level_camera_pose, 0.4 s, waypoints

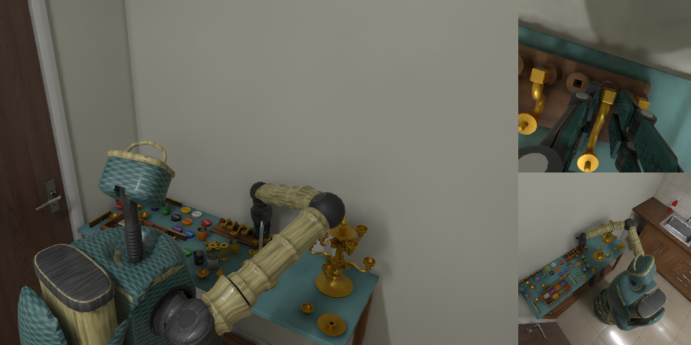R 60 1115 1573, 8 98 16, 87 0 -49, 22. Camera 1174, 2 46 89, 100 -4 0
R515779643508598516587500451022

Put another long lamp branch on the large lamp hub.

R515781643508598516587500451000
